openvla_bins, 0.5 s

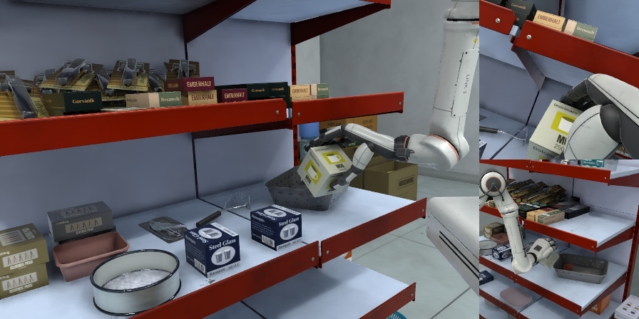R 234 16 1010, -65 59 49, -40 -81 44, 101, tips 21 4 177, 30 134 181, 6 119 178, -17 123 172, -40 129 154. Camera 390, -5 -98 -19

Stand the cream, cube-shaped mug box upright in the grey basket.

133 114 190 141 145 137 161 128 128 128 128 128 128 128 128 128 128 128 128 128 128 128
